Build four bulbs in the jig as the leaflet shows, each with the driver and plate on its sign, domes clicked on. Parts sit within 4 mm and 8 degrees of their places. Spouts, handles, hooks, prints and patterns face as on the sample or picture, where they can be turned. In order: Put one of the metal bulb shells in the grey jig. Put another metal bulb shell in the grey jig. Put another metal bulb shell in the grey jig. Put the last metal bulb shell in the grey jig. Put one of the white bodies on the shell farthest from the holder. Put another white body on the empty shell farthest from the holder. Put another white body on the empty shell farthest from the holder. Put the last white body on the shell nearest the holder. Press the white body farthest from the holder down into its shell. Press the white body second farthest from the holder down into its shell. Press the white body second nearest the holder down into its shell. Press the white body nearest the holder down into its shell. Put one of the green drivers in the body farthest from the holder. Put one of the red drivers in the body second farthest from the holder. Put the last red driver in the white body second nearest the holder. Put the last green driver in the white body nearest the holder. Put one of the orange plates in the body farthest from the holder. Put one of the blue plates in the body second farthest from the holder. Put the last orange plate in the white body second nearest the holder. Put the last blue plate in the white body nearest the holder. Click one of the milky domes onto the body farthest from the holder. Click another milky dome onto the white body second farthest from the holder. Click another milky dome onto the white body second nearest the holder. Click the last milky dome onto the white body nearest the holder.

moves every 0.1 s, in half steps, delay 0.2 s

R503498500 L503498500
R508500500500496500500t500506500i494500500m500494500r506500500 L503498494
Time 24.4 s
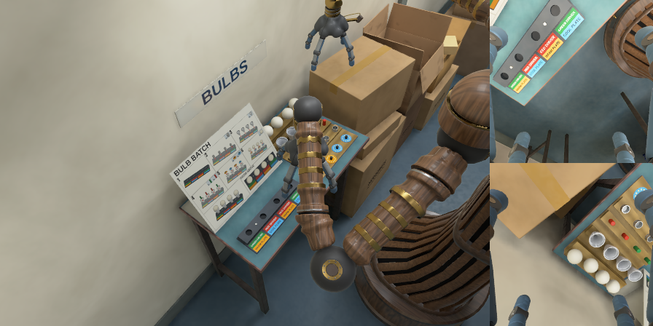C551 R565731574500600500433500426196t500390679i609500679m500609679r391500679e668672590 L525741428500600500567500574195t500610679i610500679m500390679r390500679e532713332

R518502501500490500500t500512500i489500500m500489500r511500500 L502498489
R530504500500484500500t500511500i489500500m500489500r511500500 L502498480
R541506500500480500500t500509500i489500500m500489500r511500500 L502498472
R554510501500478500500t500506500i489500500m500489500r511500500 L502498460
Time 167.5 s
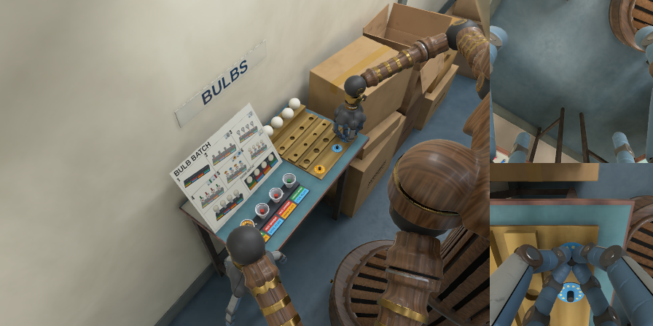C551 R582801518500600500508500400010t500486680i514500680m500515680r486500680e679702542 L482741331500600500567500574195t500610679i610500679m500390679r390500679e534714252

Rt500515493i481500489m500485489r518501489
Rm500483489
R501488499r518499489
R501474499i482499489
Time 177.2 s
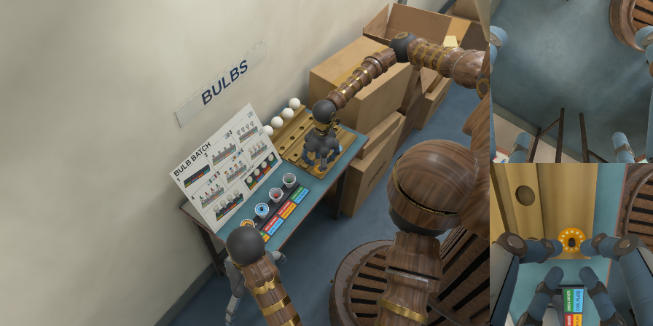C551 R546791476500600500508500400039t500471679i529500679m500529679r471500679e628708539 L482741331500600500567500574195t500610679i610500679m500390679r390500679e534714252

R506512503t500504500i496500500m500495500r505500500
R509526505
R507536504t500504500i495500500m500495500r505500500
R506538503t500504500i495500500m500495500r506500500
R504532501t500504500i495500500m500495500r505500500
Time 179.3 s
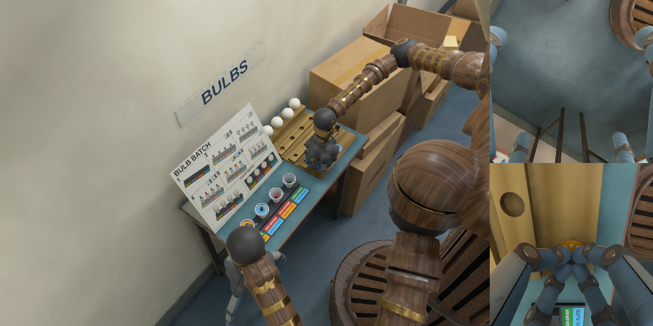C551 R547801477500600500508500400006t500486679i514501679m500511678r489500679e630712537 L482741331500600500567500574195t500610679i610500679m500390679r390500679e534714252

R487454485e469474501
R472456477
R458458463
R446462455
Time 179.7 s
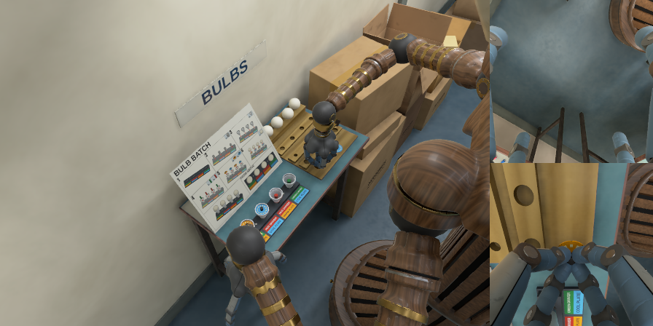C551 R545791475500600500508500400006t500486679i514501679m500511678r489500679e627707538 L482741331500600500567500574195t500610679i610500679m500390679r390500679e534714252

R433466446
R424470437
R420474433e404490451
R420478433e405484446
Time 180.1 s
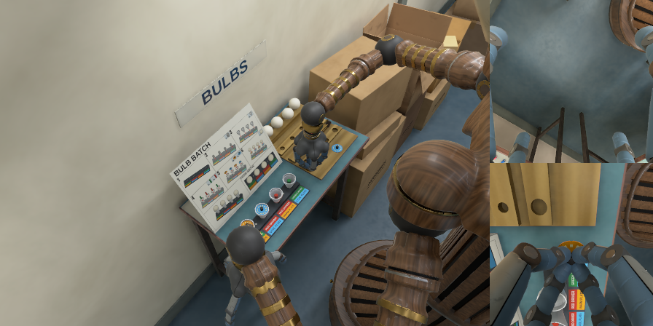C551 R533783466500600500508500400006t500486679i514501678m500511678r489500679e611705533 L482741331500600500567500574195t500610679i610500679m500390679r390500679e534714252

R420480436e410484443
R423482436
R433484443
R445488454
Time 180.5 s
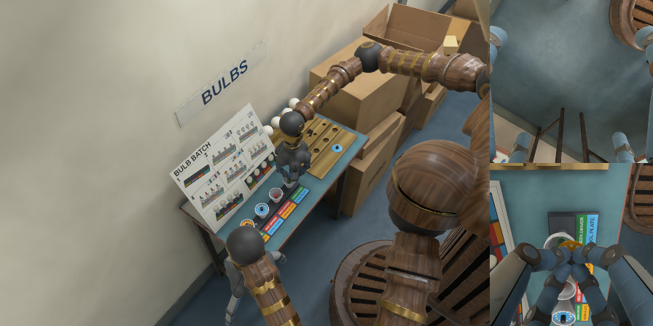C551 R514778451501600500508500400006t500486679i514501678m500511678r489500679e590702521 L482741331500600500567500574195t500610679i610500679m500390679r390500679e534714252

R461496466
R472500477
R487502488
Ri483499489
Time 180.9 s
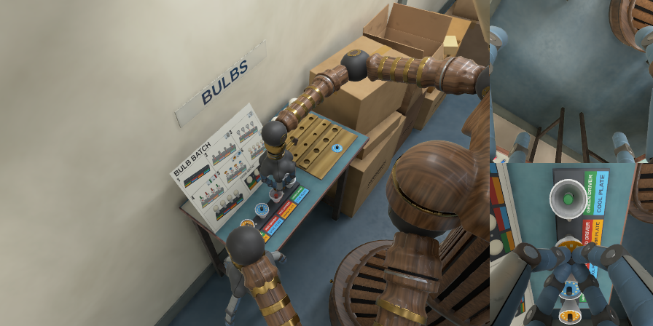C551 R501776440501600500508500400006t500486679i514501678m500511678r489500679e578701510 L482741331500600500567500574195t500610679i610500679m500390679r390500679e534714252

hold
hold
R503510503
R501522501
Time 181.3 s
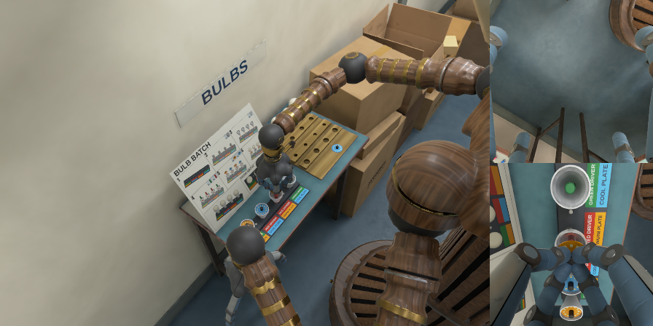C551 R499776438500600500508500400006t500486679i514500678m500511678r489500679e576702509 L482741331500600500567500574195t500610679i610500679m500390679r390500679e534714252

R501526501e497506494
R503524500
R503518500
R503518500
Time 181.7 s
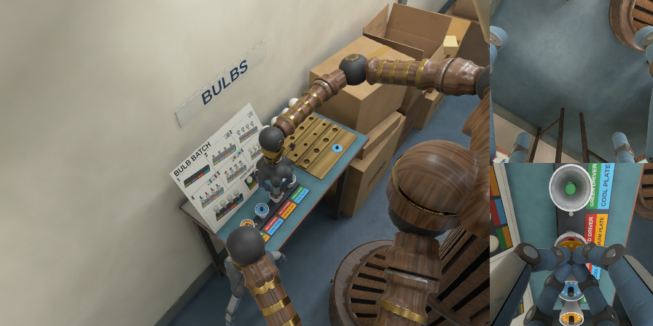C551 R499780438500600500508500400006t500486679i514500678m500511678r489500679e576703508 L482741331500600500567500574195t500610679i610500679m500390679r390500679e534714252

R503522500
R503526500
R503528500
R504532501
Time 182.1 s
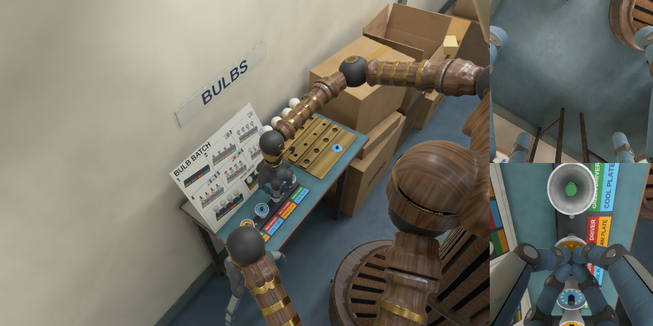C551 R499785439500600500508500400006t500486679i514500678m500511678r489500679e577705507 L482741331500600500567500574195t500610679i610500679m500390679r390500679e534714252

R504538501
R504542501
hold
hold
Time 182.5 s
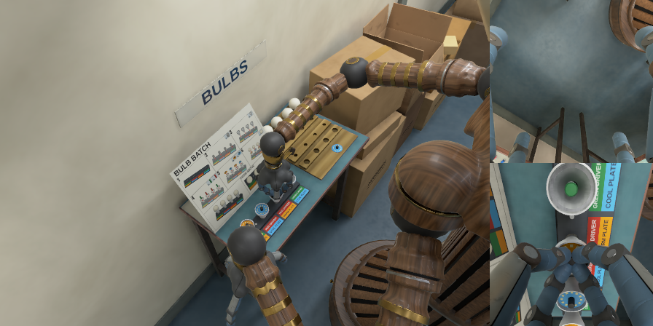C551 R498786438499600500508500400006t500486678i514500678m500511678r489500678e577706507 L483741331500600500567500574195t500610679i610500679m500390679r390500679e534714252

R504530501
R504518501
R506508500
R507500501
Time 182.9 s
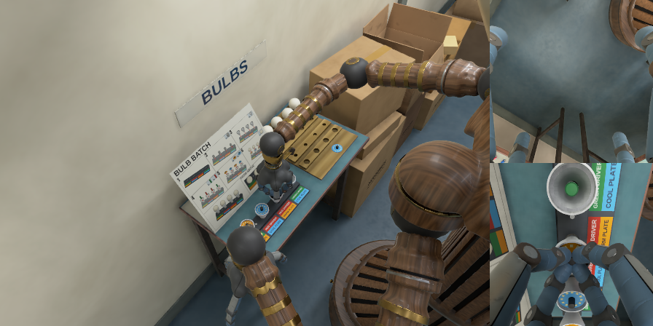C551 R498786438500600500508500400006t500486678i515500678m501511678r489501678e576706507 L482741331500600500567500574195t500610679i610500679m500390679r390500679e534714253

hold
R506500500
hold
R503500500
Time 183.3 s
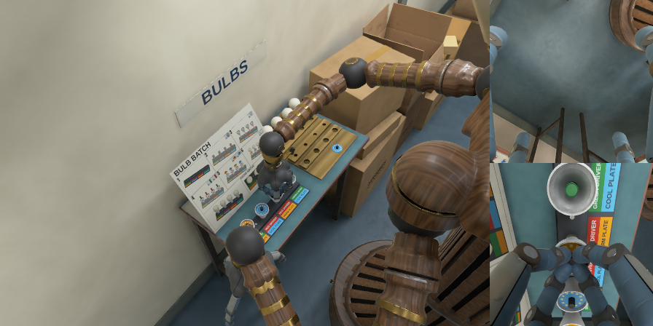C551 R498786439500600500508500400006t500486678i515500678m500511678r489501678e577706507 L482741331500600500567500574195t500610679i610500679m500390679r390500679e534714252

Rt500509495i486500493m500487492r513500492
R503498500t500503499i495500498m500496498r504500498
Rt500499500i501500500m500501500r499500500
Rt500499500m500501500r499500500
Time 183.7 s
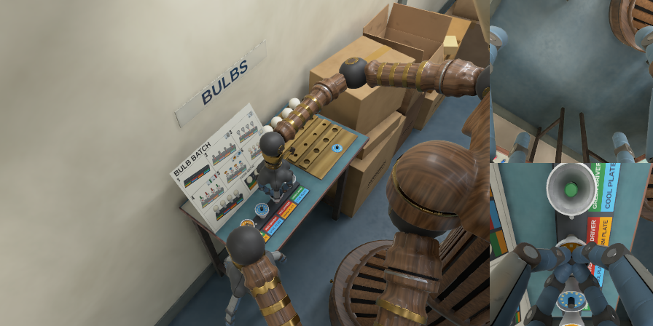C551 R499786439500600500508500400006t500486678i515500678m500512678r489501678e577706507 L482741331500600500567500574195t500610679i610500679m500390679r390500679e534714252

R503498500t500498499i502500499m500502499r498500499
Rt500498499i502500499m500502499r498500499
Rt500494500i506500500m500507500r493500500
R503494500m500507501r492500501e496490499
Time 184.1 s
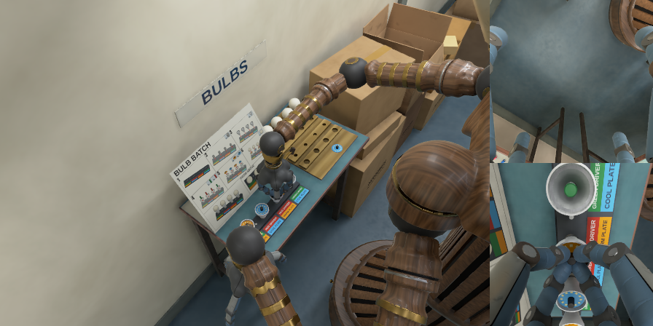C551 R499785438500600500508500400010t500484679i517501678m500514678r487501678e577706507 L482741331500600500567500574195t500610679i610500679m500390679r390500679e534714252

R503488500m500506501
R503486500t500498501m500505501r496499501
R503486500i500499500m500502500
R501488501
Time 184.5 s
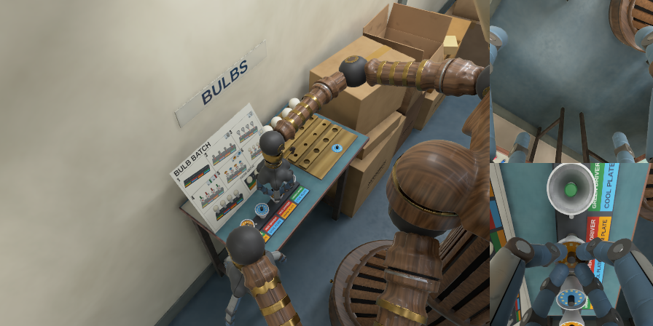C551 R499784439500600500508500400022t500478678i522501678m500520678r480501679e577705508 L482741331500600500567500574195t500610679i610500679m500390679r390500679e534713252

Ri499500500
R503498500
hold
R504498501t500497500i503500501m500503501r497500500
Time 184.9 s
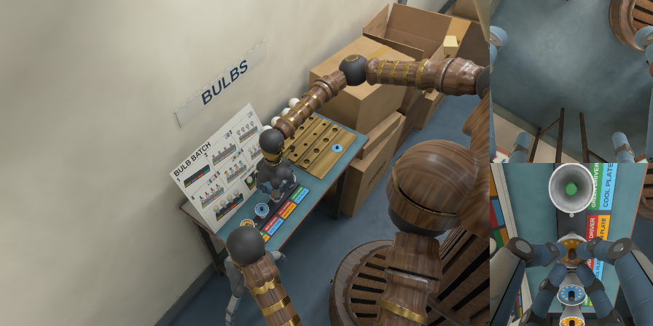C551 R499782439500600500508500400025t500478679i522500678m500522678r479500679e577704508 L482741331500600500567500574195t500610679i610500679m500390679r390500679e534713252

R510494507t500493500i508500501m500507501r492500500
R517488514i507500500
R529488525
R541490536
R554494548e545496545
